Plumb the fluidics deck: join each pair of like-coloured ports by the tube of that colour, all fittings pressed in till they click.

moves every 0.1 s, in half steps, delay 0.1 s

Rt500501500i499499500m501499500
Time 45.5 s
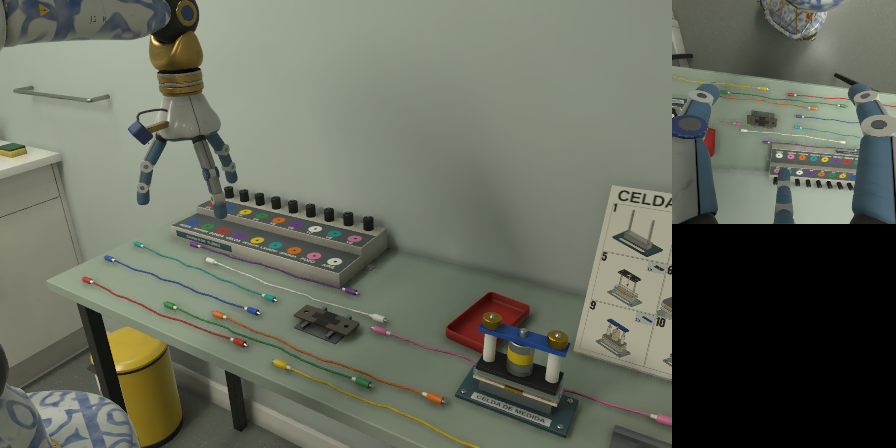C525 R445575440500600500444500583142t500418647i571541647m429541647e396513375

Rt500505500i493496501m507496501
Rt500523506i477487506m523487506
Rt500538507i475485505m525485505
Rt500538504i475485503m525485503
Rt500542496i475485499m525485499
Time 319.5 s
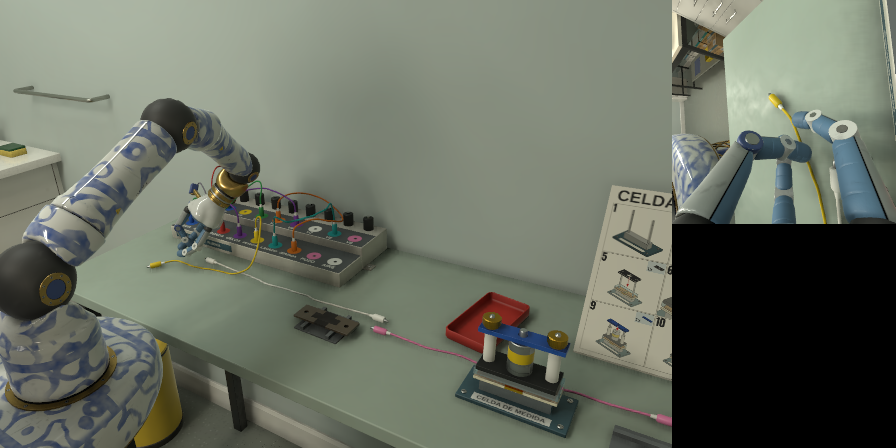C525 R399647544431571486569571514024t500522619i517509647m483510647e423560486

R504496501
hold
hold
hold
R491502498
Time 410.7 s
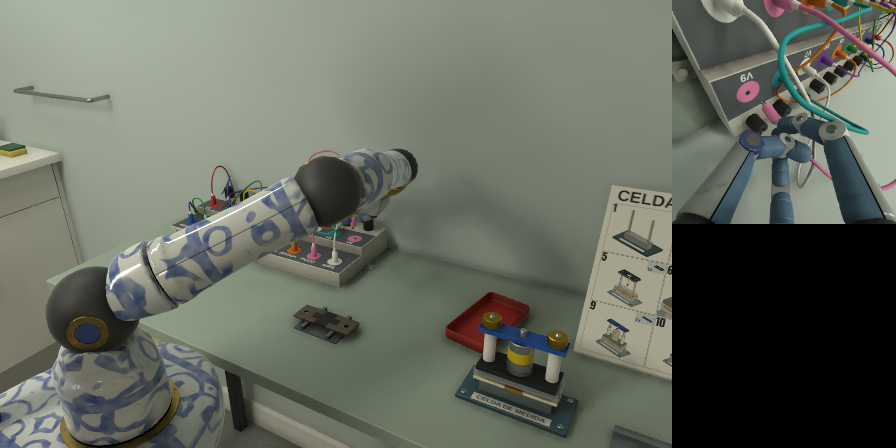C525 R505628540468564570474423559007t500521619i507497640m494497639e493569425

R498514499482500491500
R500518500480500490500
R500520503485502493500
R502518504
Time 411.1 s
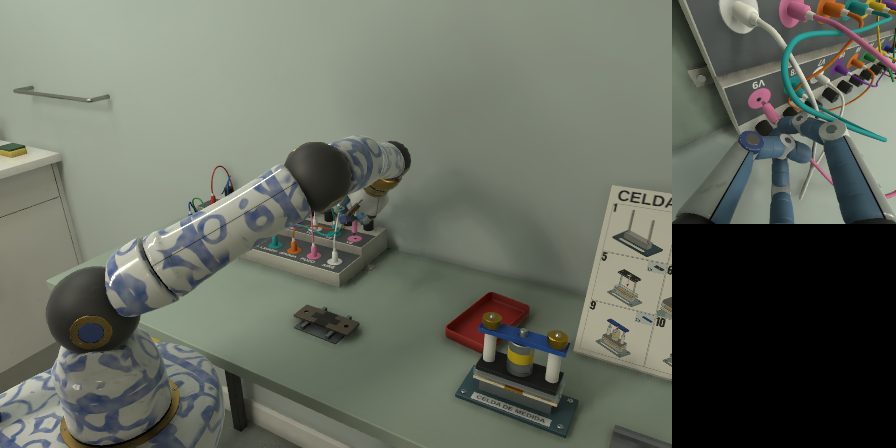C525 R505631540473574562470433568007t500521618i507497640m494497639e489566431

R500514503498500499500
R500508503
hold
Rt500500498
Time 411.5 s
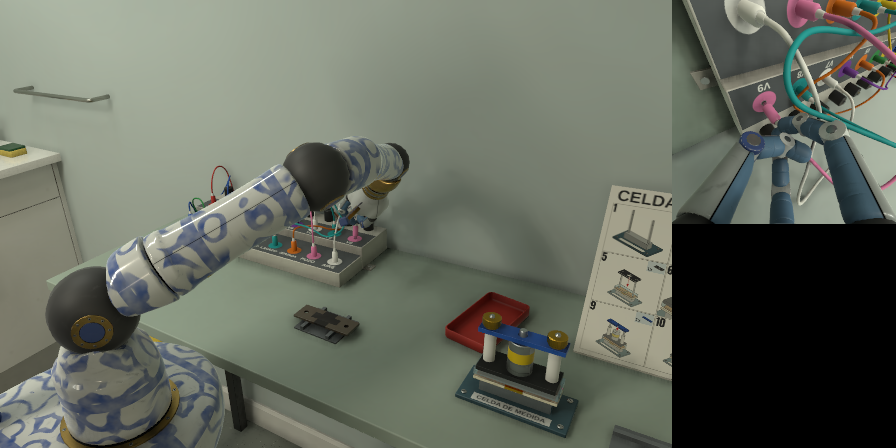C525 R505633541473574561470433568007t500521619i507497640m494498639e489567432

hold
Rt500500499
hold
Rt500500501
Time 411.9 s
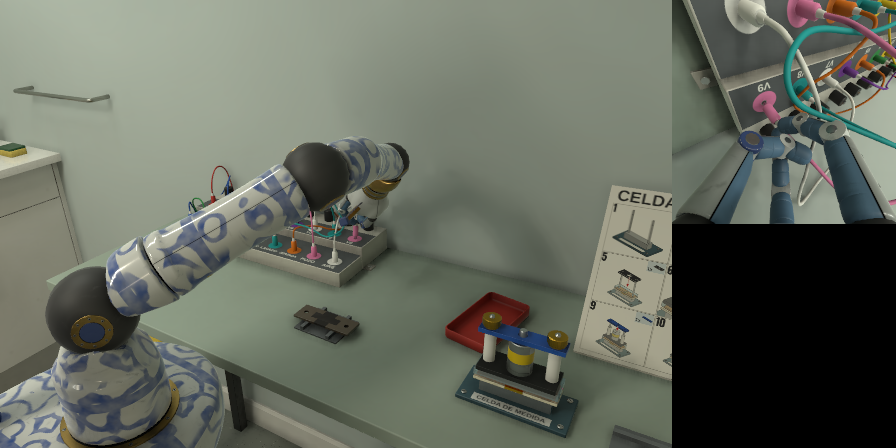C525 R505633541473575561470433568007t500521617i507497640m494498639e489567432

hold
hold
R498504499
R498508496
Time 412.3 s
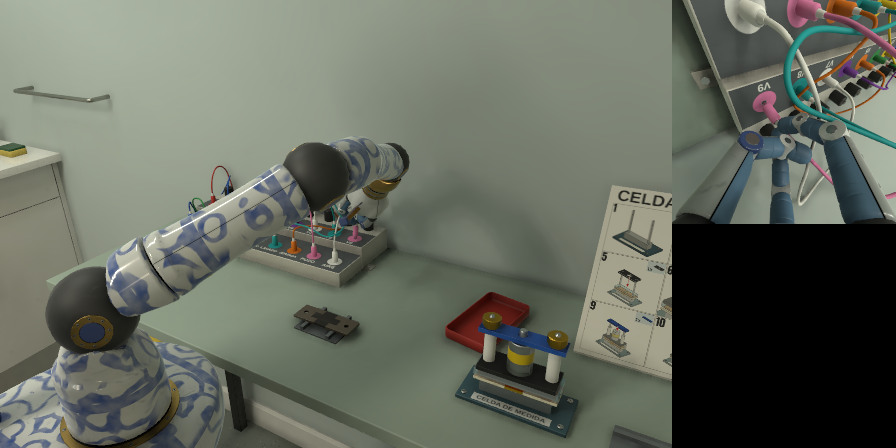C525 R505633541473574561470433568007t500521618i507497640m494498639e489567431

R498514493
R499520494
R501524496t500500499
R500522497
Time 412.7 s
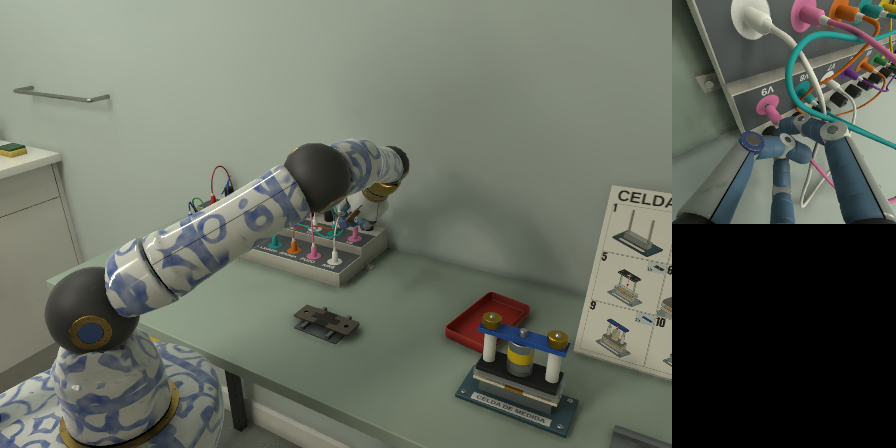C525 R506635539473574562470433568007t500521617i507500640m494500640e490567430

R498520499
Rt500500501
Rt500500502
Rt500500502
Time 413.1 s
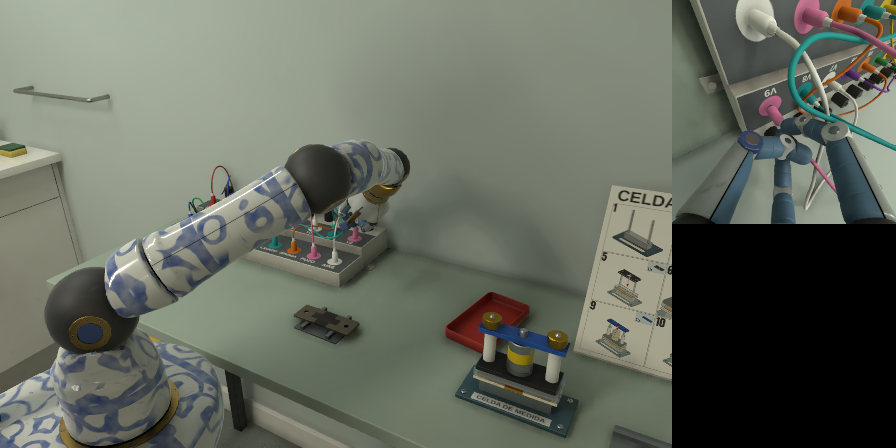C525 R506635539474574562470433568007t500521618i507501640m494501640e490567430

hold
hold
hold
hold
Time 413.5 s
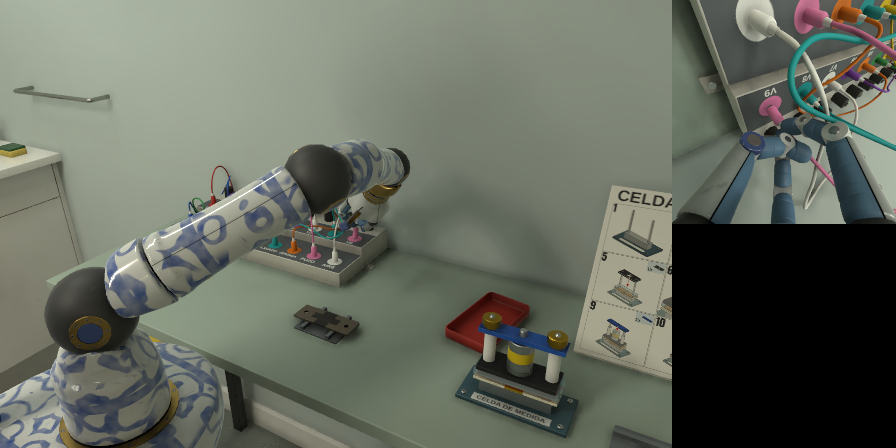C525 R506635539474574562470433568007t500521619i507501640m494501640e490567430

R498512503
R496506505
R497500508
R497496508
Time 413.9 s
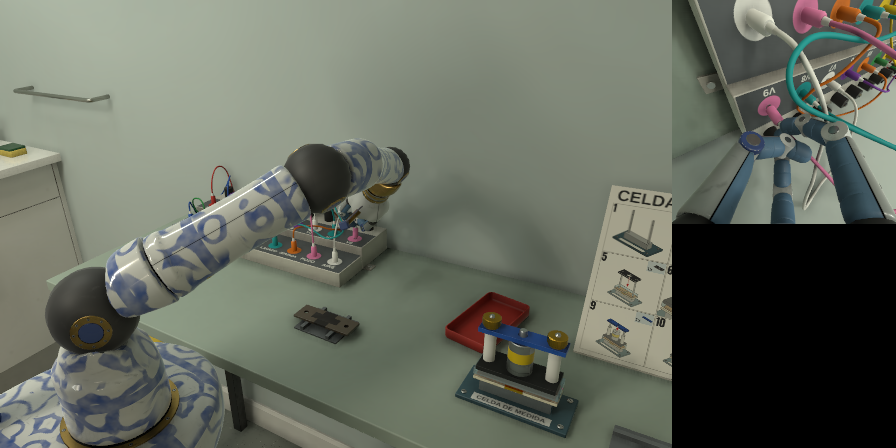C525 R505634540473574561470433568007t500521619i507499640m494500639e490567431

hold
Rm514498492
Ri484497489
hold
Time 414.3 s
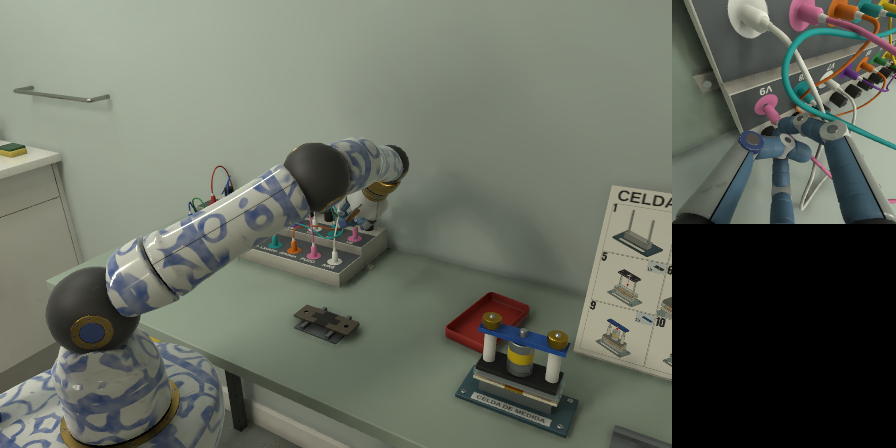C525 R505634540473575561470433568007t500521619i507498640m494498639e490567431

Rt500500498
hold
hold
hold
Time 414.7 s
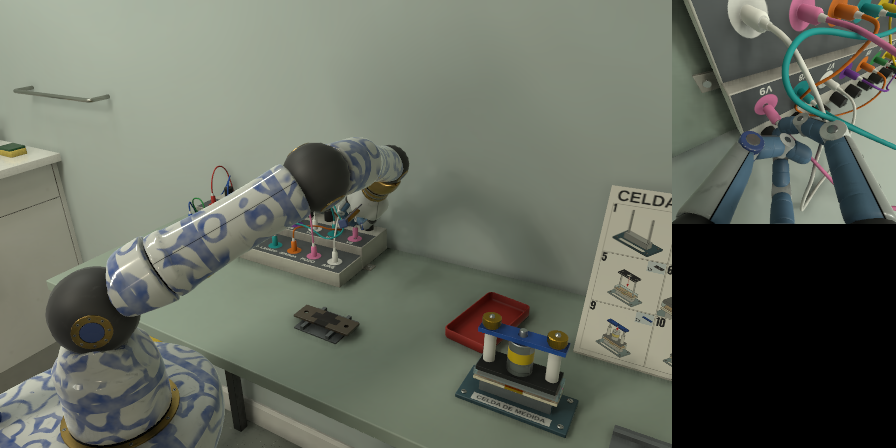C525 R505634540473575561470433568007t500521617i507498640m494498639e490567431

hold
hold
Rt500500501i498501500m499501502
Rt500500502i514508503m486508503
Ri512507501m488507501
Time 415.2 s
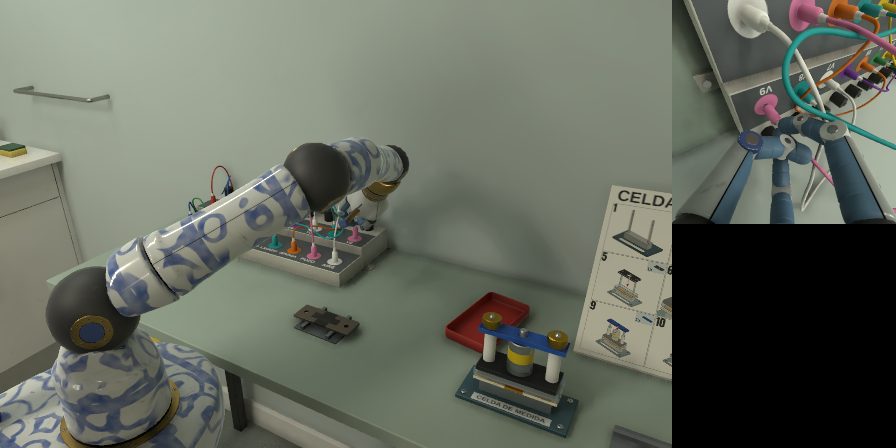C525 R505634540473575561470433568009t500521618i508499641m493499641e490567431

Ri513508502m488508501
Rt500500499i506507504m494506504
Rt500500498i500505504m499504505
Ri497503504m502502504
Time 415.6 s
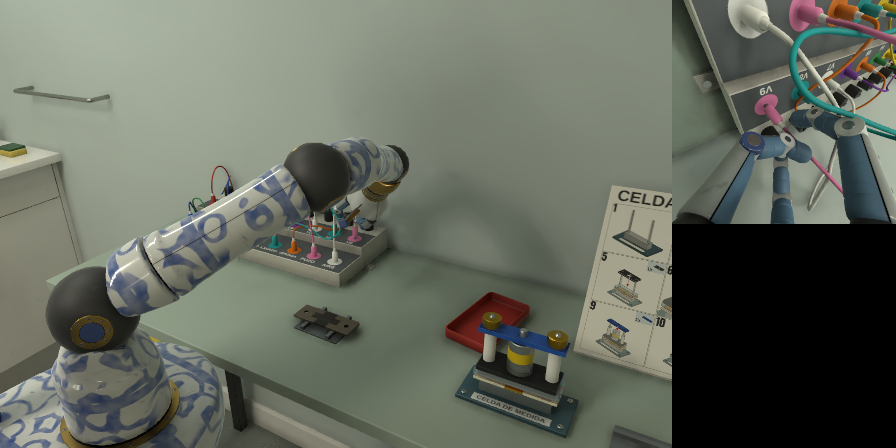C525 R505634540473575561470433568028t500521618i521508644m480508644e490567431

Ri496501502m503501502
Rt500500501m503500501
Rm502500500
hold
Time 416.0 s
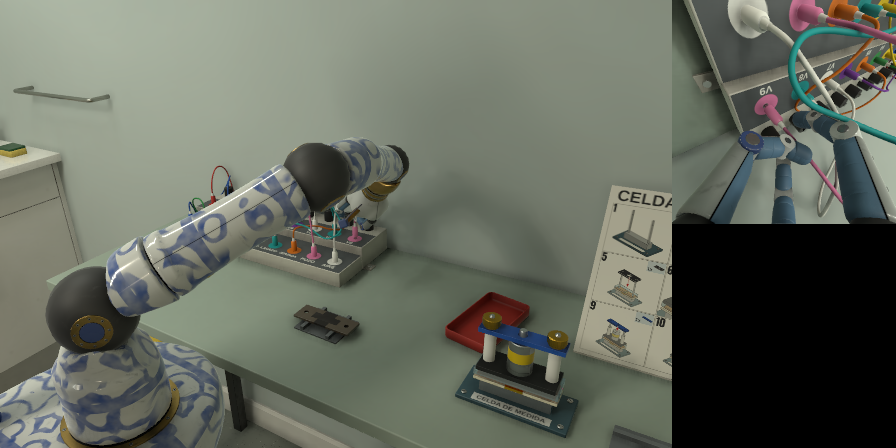C525 R505634540473575561470433568025t500521617i517509647m483510647e490567431

Rt500500502
hold
hold
hold
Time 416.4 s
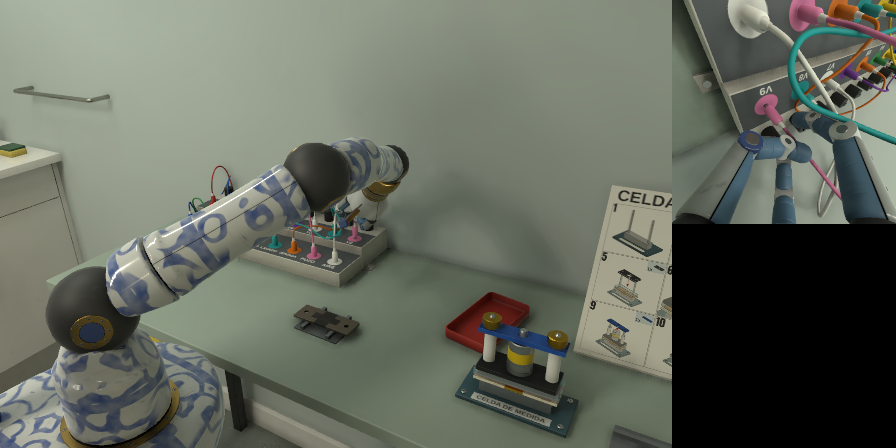C525 R505634540473575561470433568024t500522619i517509647m483509647e490567431

hold
hold
hold
R501506496
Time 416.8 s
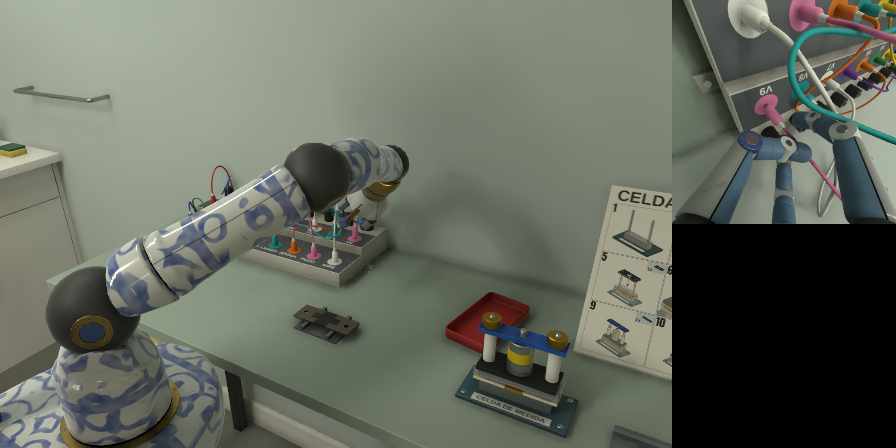C525 R505634540473575561470433568024t500522620i517509647m483509647e490567431

R500510493
R501508496
hold
hold
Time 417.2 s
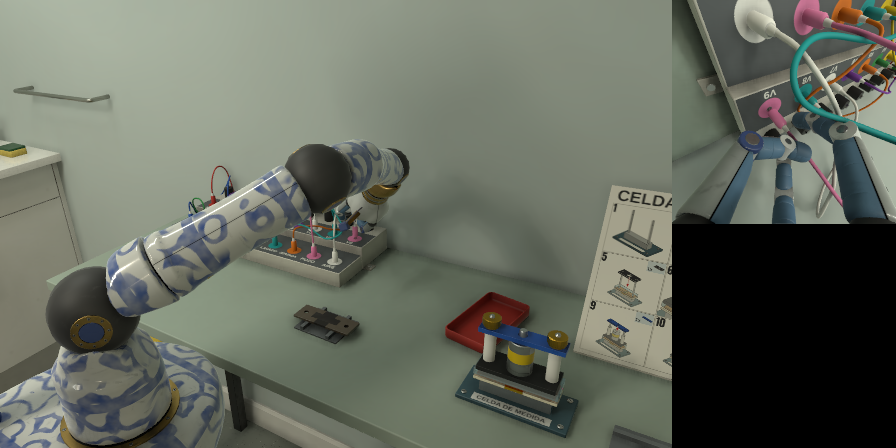C525 R505636539473574561470433568024t500522620i517510647m483509647e490567430

hold
hold
Ri492495500m508495500
Ri487493498m513493498
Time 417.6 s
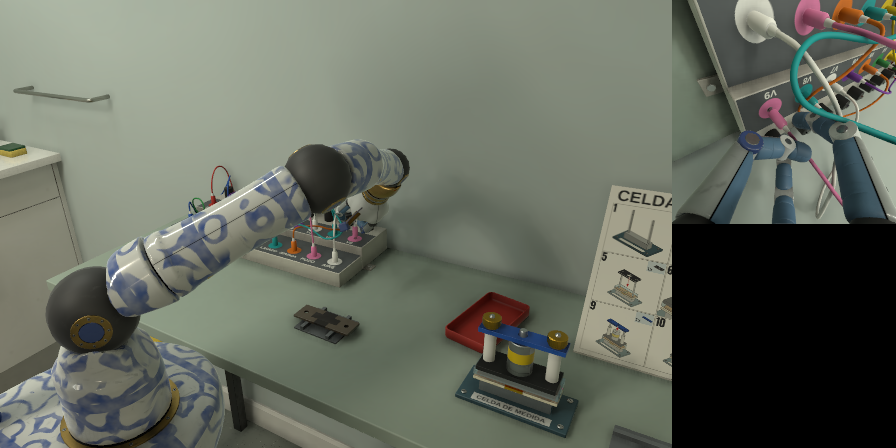C525 R505636539473575561470433568024t500521620i516510647m484509647e490567430

Ri488493497
Rm509495496
Ri491495495m513493494
Ri486494492m517492490
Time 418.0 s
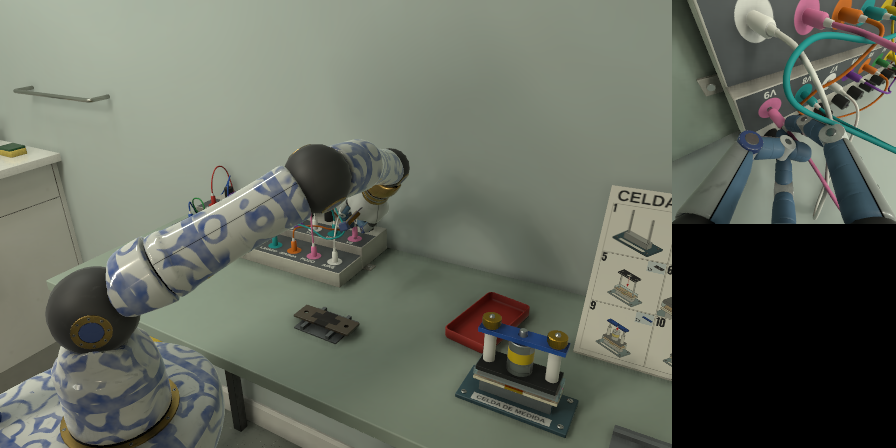C525 R505636539473574561470433568011t500521620i509504647m491504647e490567430

Ri482493490m520491488
Ri478493486m522491485
Ri476495485m523493484
Ri475497484m524495484
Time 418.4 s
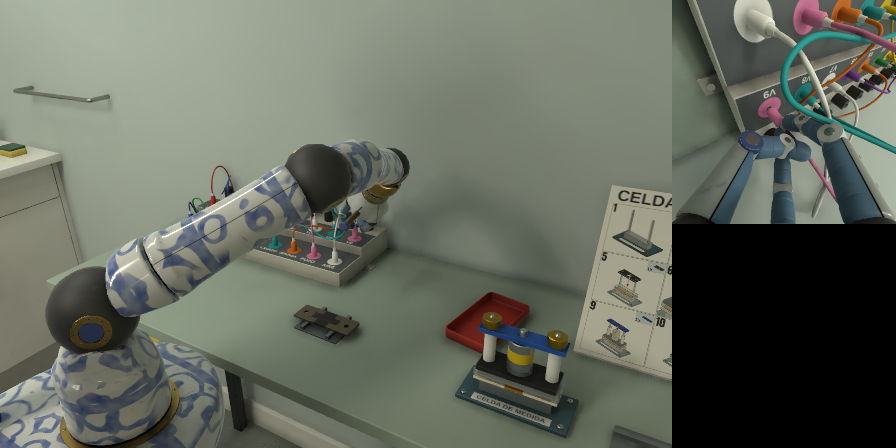C525 R505635539473574561470433568009t500521620i508501645m493501646e490567430

hold
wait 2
Rt500500497i510506499m490506499
Rt500500498
Ri510506499m490506499
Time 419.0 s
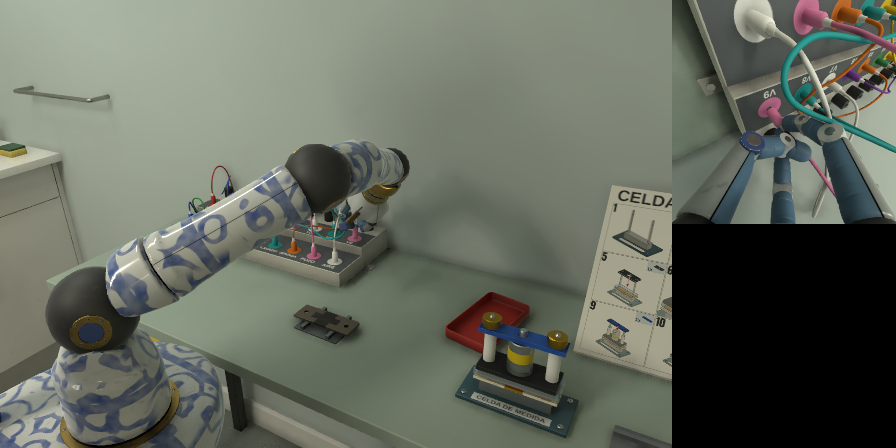C525 R505636539473574561470433568013t500522618i511503644m490503644e490567430

R498500499i510506501m490506501
Rt500500502i503503502m497503502
Ri499502502m501502502
Ri497500502m503500502
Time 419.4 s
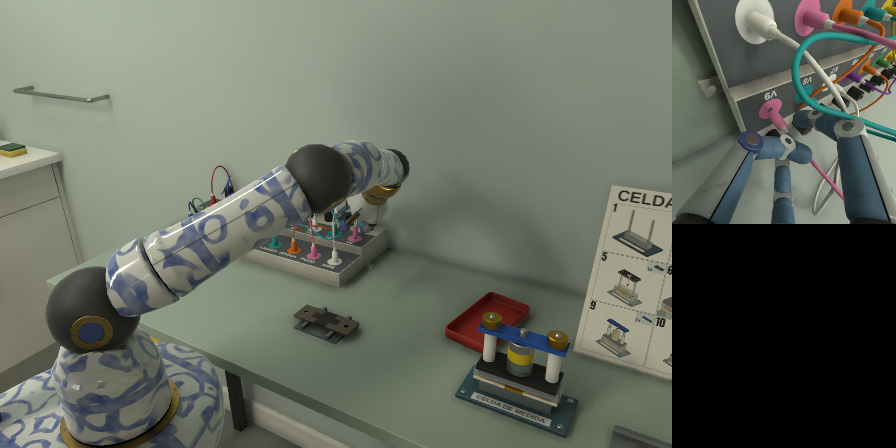C525 R505636539473574561470433568028t500522618i520509645m481509645e490567430

Rt500499501i497500501
hold
Rm501500500
hold
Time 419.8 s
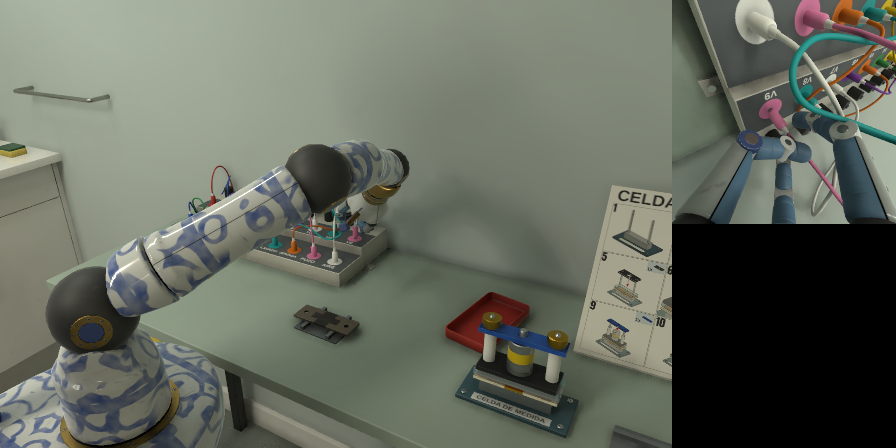C525 R505636539473575561470433568024t500521619i517509646m483509647e490567430

hold
R501500498
R503500500
hold
hold
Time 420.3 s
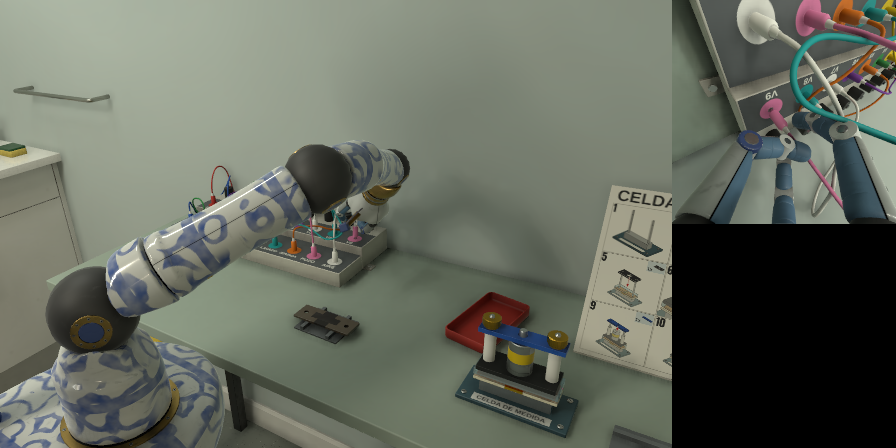C525 R505636539473574561470433568023t500521619i517509646m483509647e490567430

hold
hold
Ri487493497m513493497
Ri487493498
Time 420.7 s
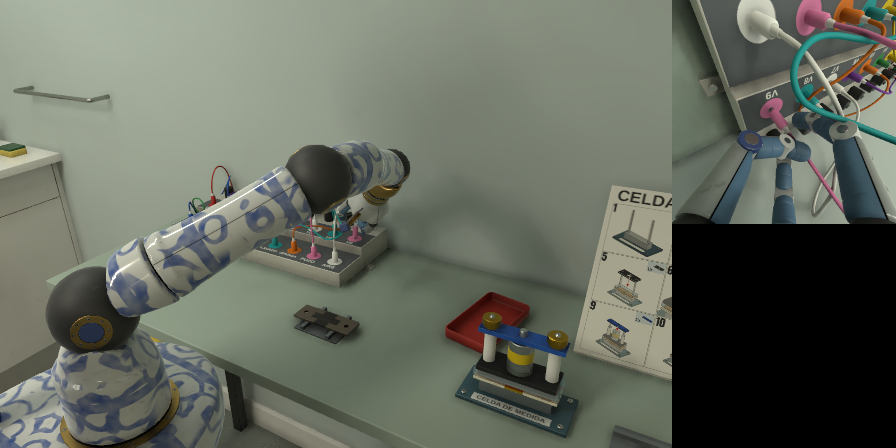C525 R505636539473575561470433568019t500521620i514508646m486508646e490567430

hold
Ri493496498m511494497
Ri489495496m515492494
Ri485493492m517492492
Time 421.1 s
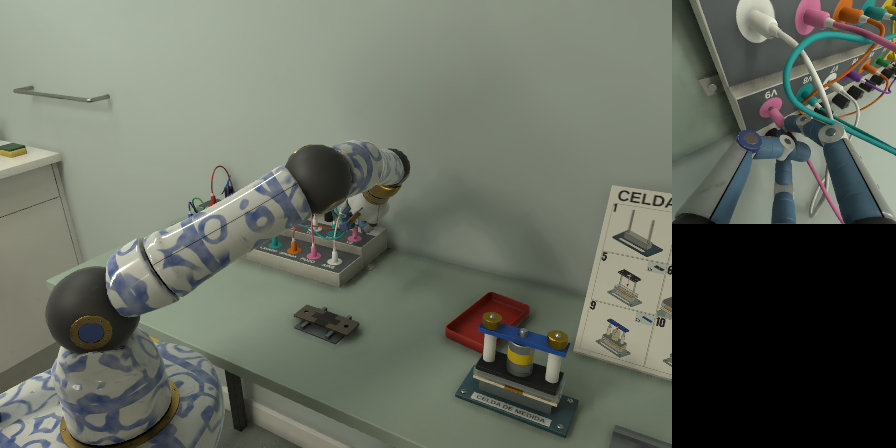C525 R505635539473574561470433568010t500521620i509503647m492504647e490567430

Ri480493489m520491488
Ri477493486m522491485
Ri475495484m523493485
hold
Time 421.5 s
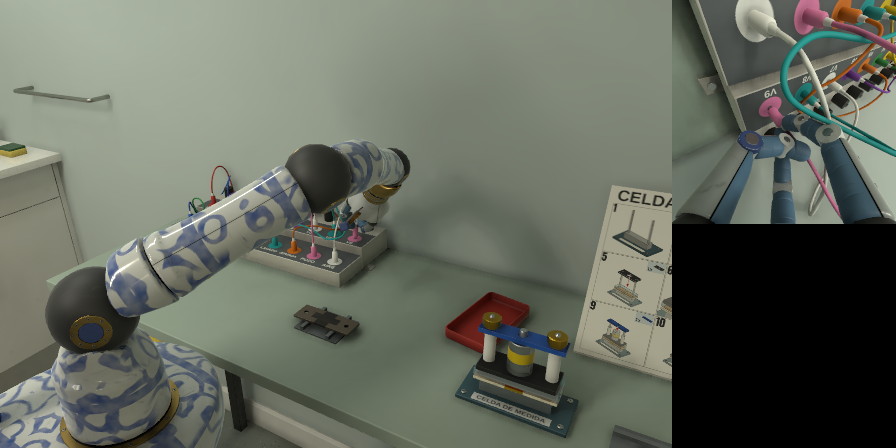C525 R505635539473574561470433568008t500520620i508501646m492501647e490567430

hold
hold
R499506502
R498506503
R496506505
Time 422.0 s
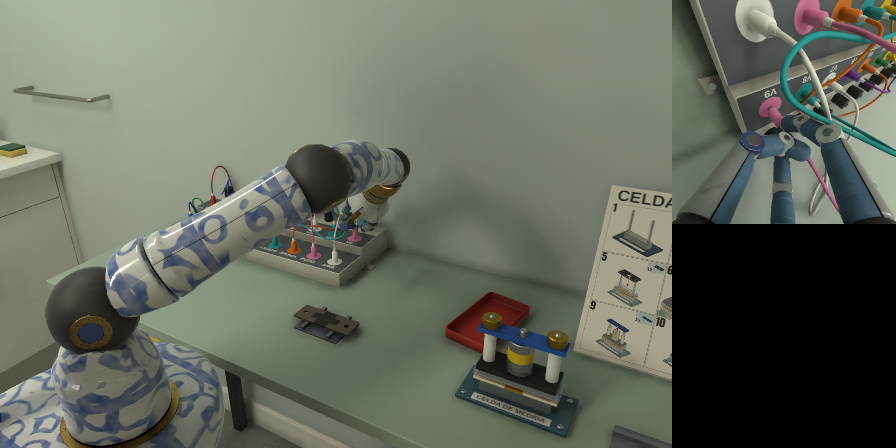C525 R505635539473574561470433568008t500521620i508501646m492501647e490567430

R496504505
hold
hold
hold
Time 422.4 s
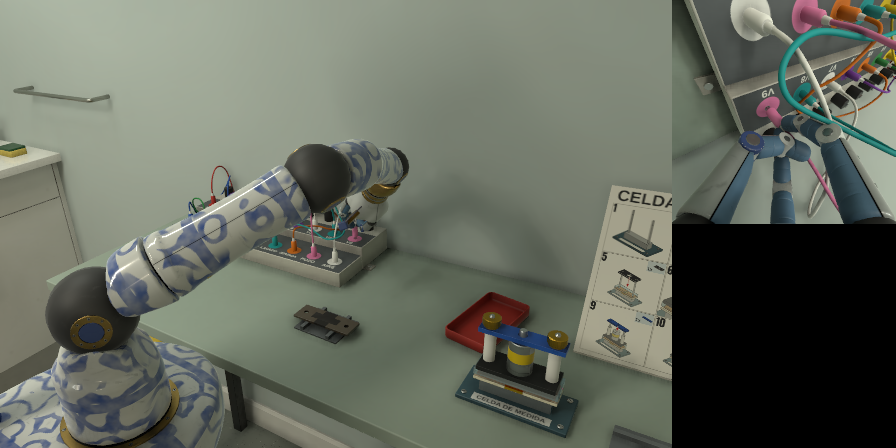C525 R505635540473574561470433568008t500521620i508501646m492501646e490567431

R499506502
hold
Ri488497491m512497491
Ri487496490m513496491
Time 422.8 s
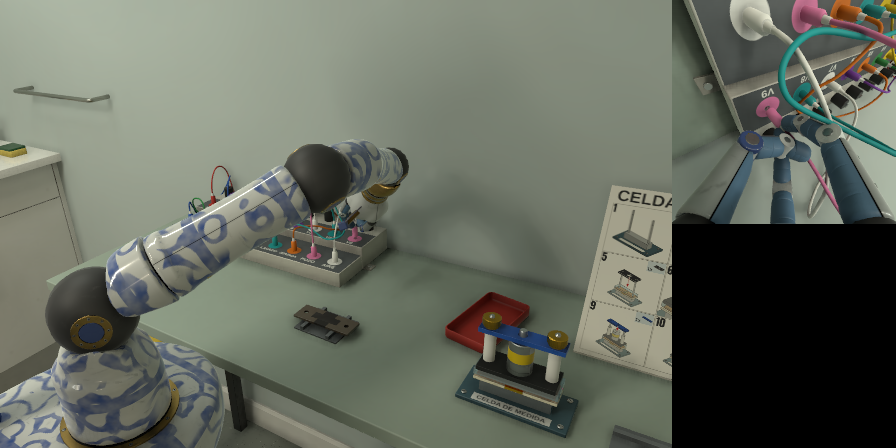C525 R505635540473574561470433568009t500521619i508501646m492501646e490567431

hold
Rt500501498i487497492m513497492
Rt500501497
Ri487497492
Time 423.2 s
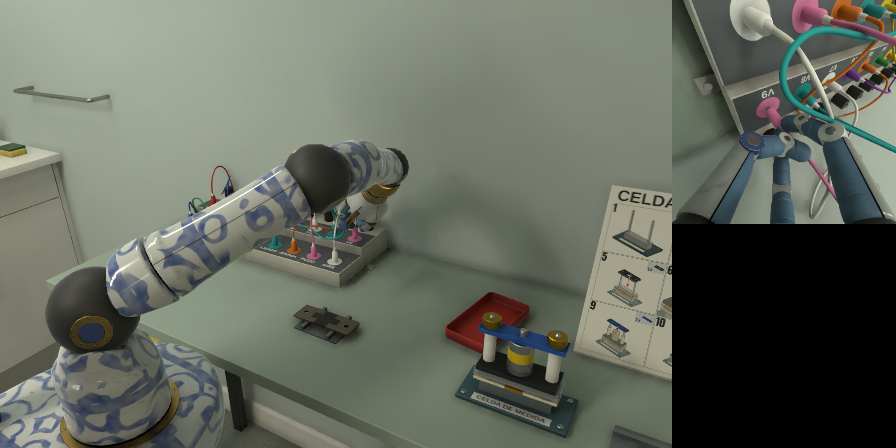C525 R505636540473574561470433568009t500521618i508500644m491501644e490567431

Rt500500499i488497492m512497492
hold
hold
hold
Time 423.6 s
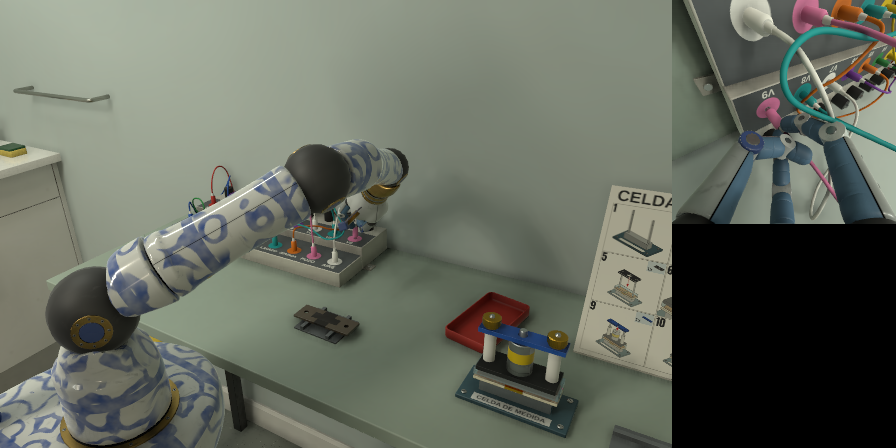C525 R505636540473574561470433568010t500522617i508500643m491500643e490568431

hold
hold
R500508497
R499514494
R500520493
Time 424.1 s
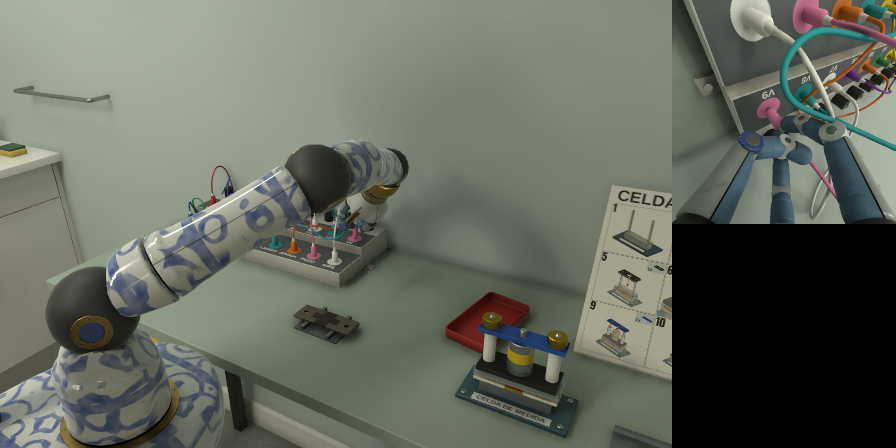C525 R505636540473574561470433568009t500522617i508500643m491501643e490568430

R502524494
R500522497
Rm512495493
hold
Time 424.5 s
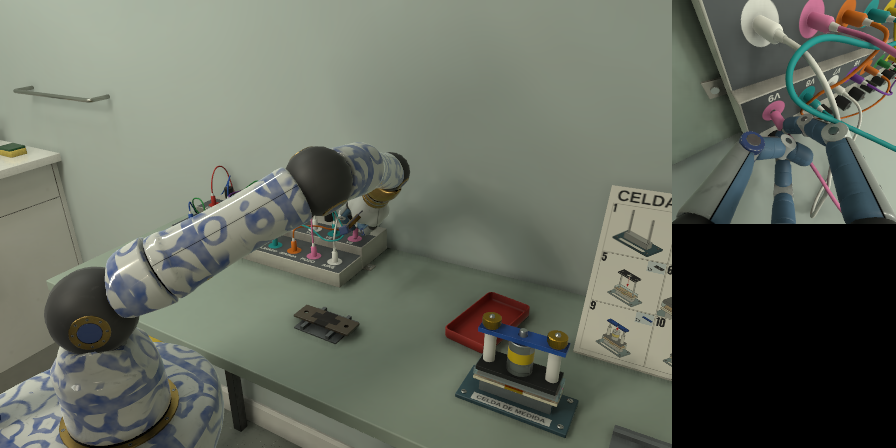C525 R505637538473574562470433567011t500522616i508503643m491504643e491568429

Rt500499502i488495492
R499520502t500499503
R499524502
R499528502t500499504i488495492
R498532499
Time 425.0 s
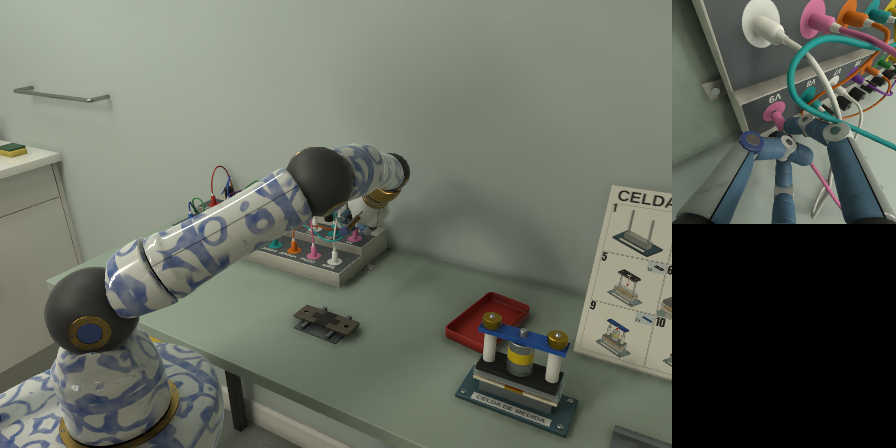C525 R505637538473574562470432567012t500523616i508504642m492505643e491568429

R498536499
hold
R498532503
hold
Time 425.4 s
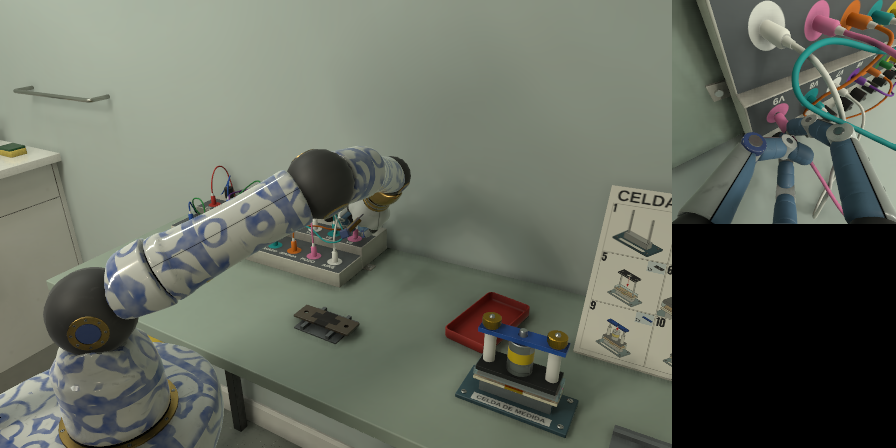C525 R506638538474573563470432567015t500523617i509507642m492508642e491569429

hold
hold
R495532506
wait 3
Rt500498501
Rt500498500
hold
hold
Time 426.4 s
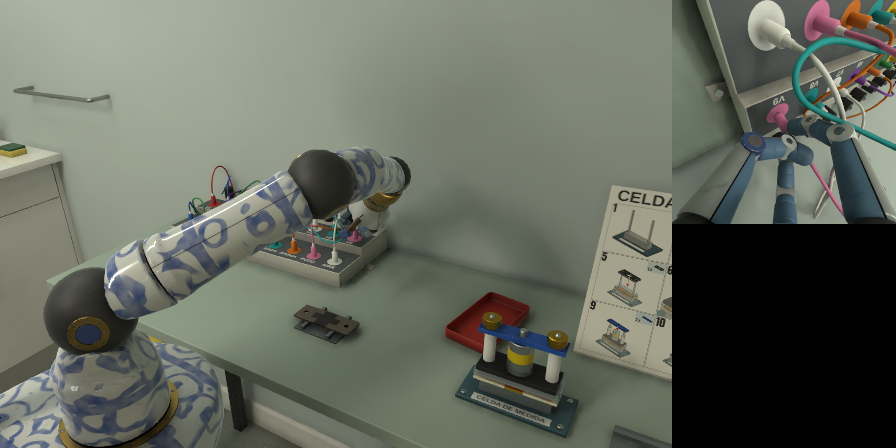C525 R506638538474573563470432567014t500522616i509507641m492508642e491569429

hold
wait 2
R495532506
R494532508
hold
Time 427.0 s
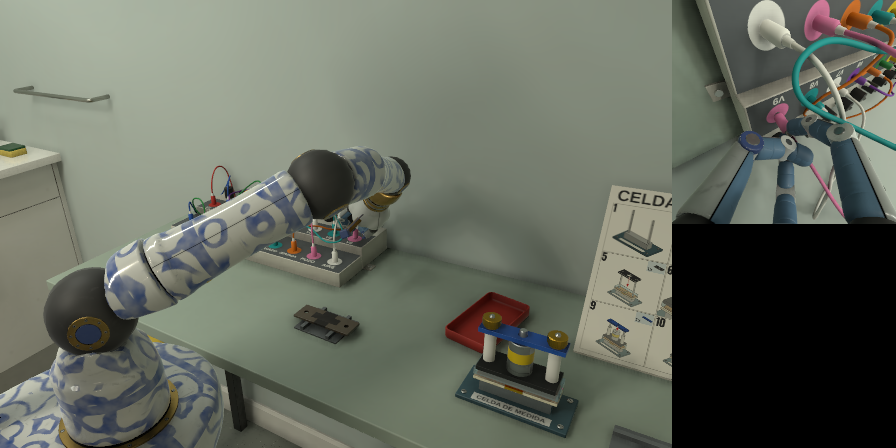C525 R506638538474573563470432567014t500522616i509507641m492508642e491569429

hold
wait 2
R495536506
R496540505
R496544502
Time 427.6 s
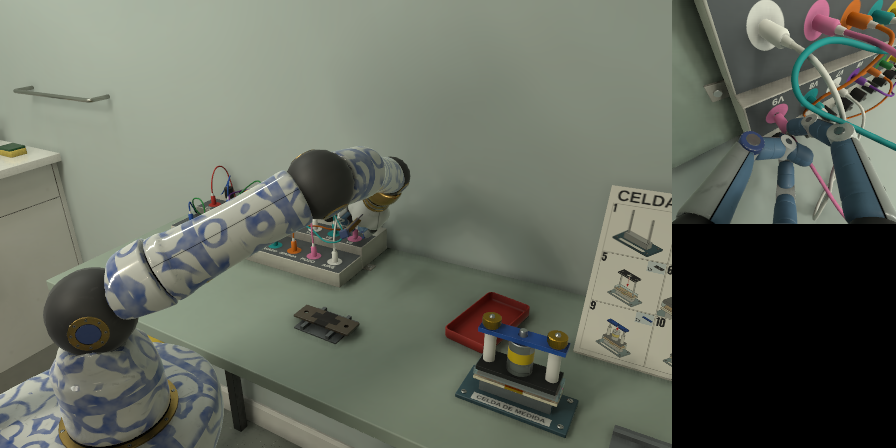C525 R506638538474573563470432567015t500522615i509508641m492509642e491569429

R496546502
hold
hold
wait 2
R497544508
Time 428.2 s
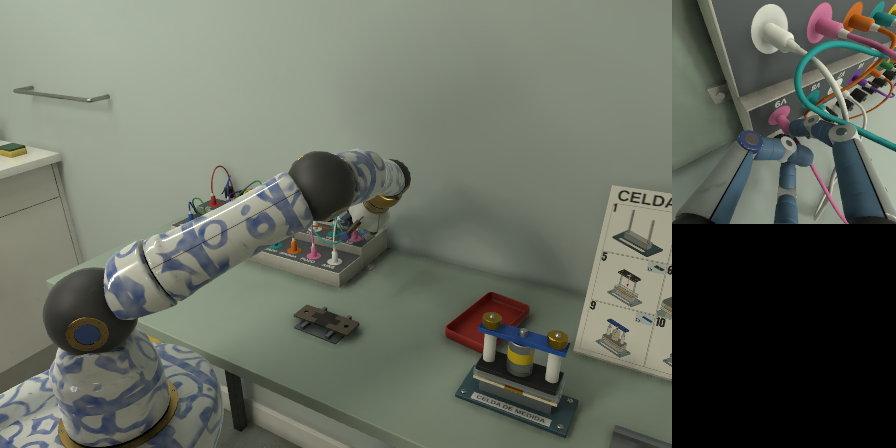C525 R506639537474573563470431566017t500522615i509510641m492511642e492569428

R497546508e503522512
R496548505e504522511
R496550505e503520510
hold
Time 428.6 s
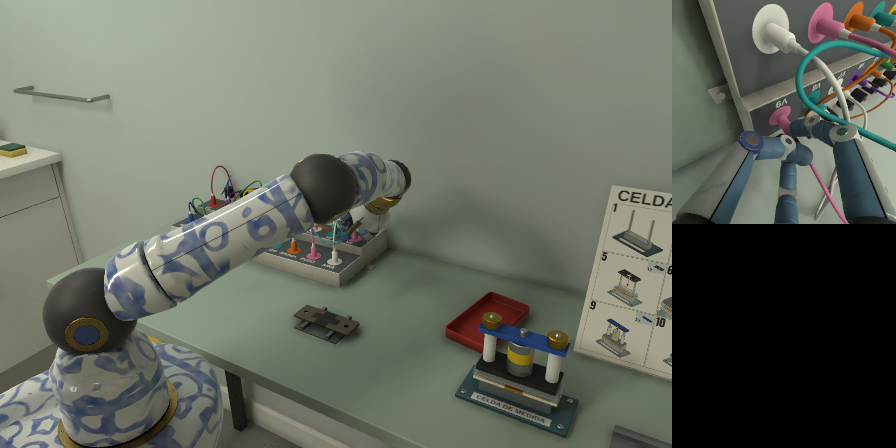C525 R506639537474573564470431566019t500522616i509511641m492513642e492570427

hold
hold
hold
R492530514
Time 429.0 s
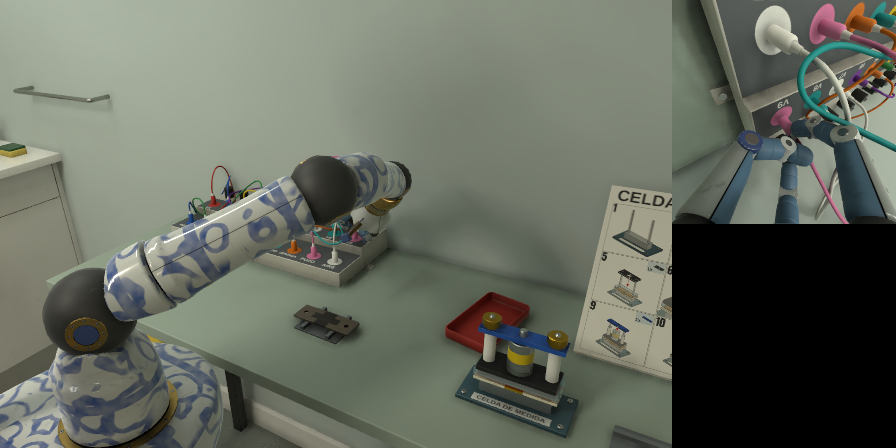C525 R506639537474572564470431566019t500522615i509512641m492513642e493571427

R491514518
R489502521
R492494517
R494498511
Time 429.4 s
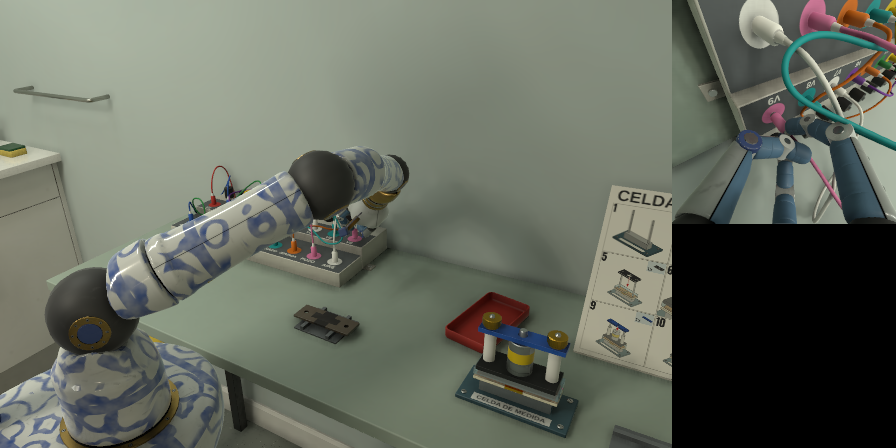C525 R505637540473574562470433568010t500521618i508502641m491504642e491569430

R496502505t500500502i488497493m512496493
Ri488499492
Rt500501499m512498492
hold
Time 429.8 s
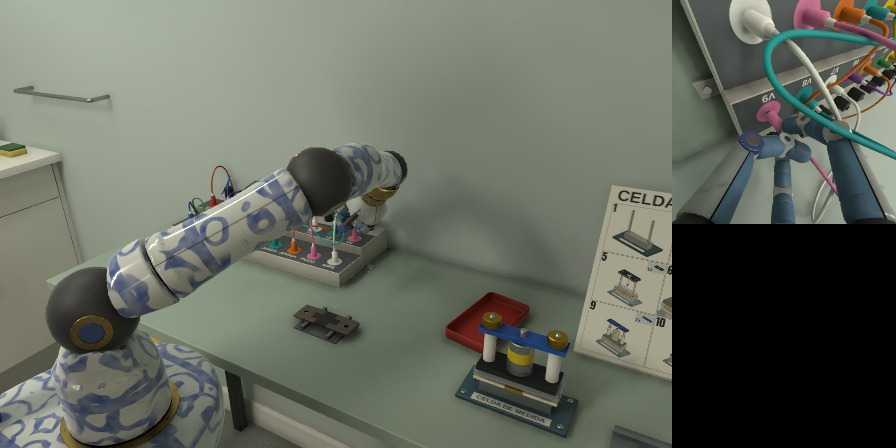C525 R504637540473574561470433568010t500521618i508501640m491503642e490569431

Rm512498492
R500504500i489498492m512498492
R501508498
R504514495
